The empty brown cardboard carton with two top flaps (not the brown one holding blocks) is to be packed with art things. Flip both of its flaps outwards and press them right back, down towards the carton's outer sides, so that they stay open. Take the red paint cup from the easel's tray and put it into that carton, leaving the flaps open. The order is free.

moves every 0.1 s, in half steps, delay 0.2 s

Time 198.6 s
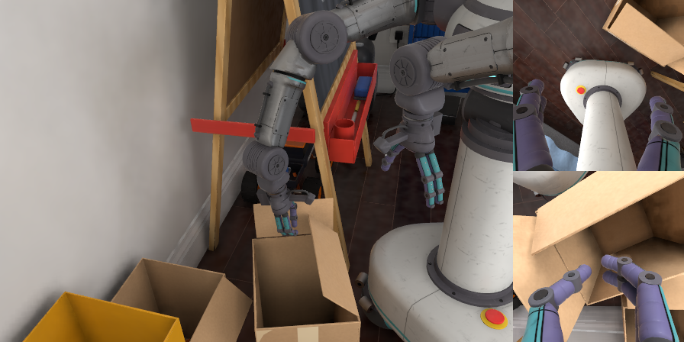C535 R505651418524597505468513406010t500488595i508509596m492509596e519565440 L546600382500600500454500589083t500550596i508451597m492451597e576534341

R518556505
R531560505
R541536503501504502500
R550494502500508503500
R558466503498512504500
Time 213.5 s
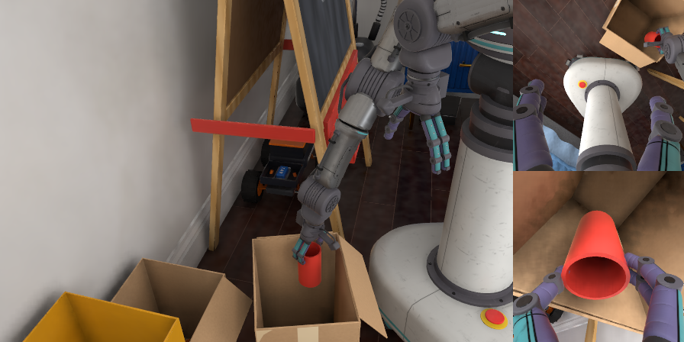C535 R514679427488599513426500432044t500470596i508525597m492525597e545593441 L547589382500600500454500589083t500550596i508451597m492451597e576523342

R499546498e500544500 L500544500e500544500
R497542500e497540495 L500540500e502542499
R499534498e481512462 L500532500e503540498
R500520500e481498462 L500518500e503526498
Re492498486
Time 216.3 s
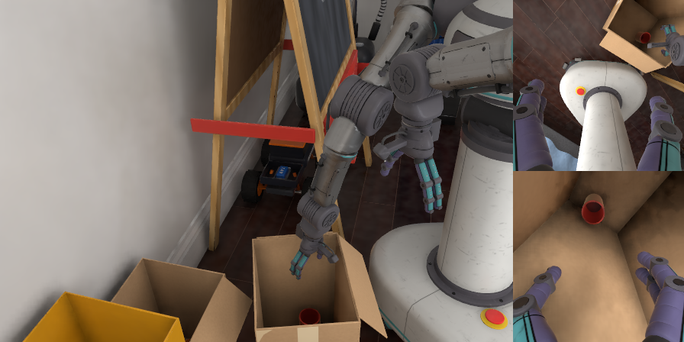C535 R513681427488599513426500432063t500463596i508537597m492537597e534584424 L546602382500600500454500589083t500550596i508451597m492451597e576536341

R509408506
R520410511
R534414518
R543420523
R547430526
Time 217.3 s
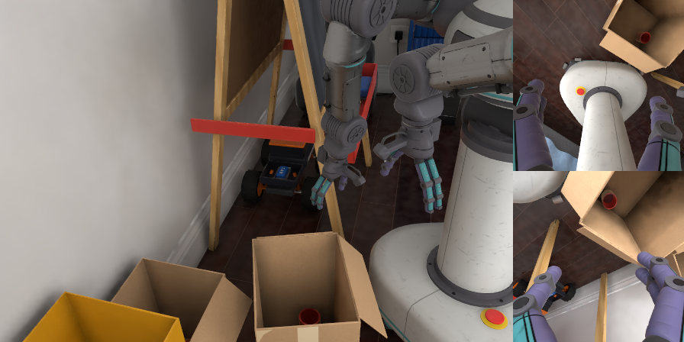C535 R526642434488599513427500432063t500463596i508537597m492537597e533544420 L546602382500600500454500589083t500550596i508451597m492451597e576536341

hold
hold
hold
hold
hold
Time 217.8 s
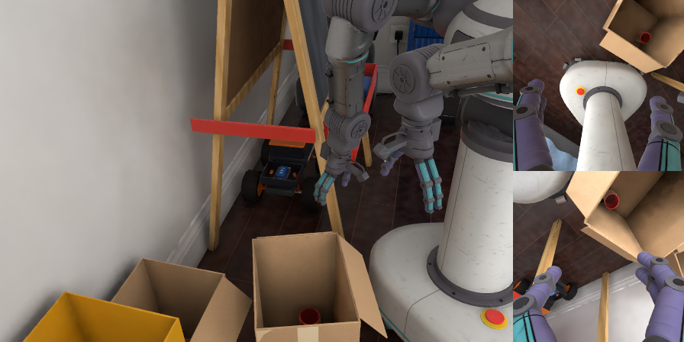C535 R527641434489599513426500432063t500463596i508537597m492537597e533544420 L546602382500600500454500589083t500550596i508451597m492451597e576536341

hold
hold
hold
hold
hold
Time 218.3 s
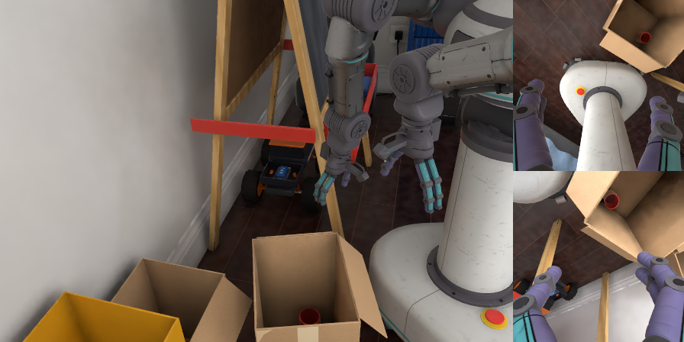C535 R527641434489599513426500432063t500463596i508537597m492537597e533544420 L546602382500600500454500589083t500550596i508451597m492451597e576536341

done
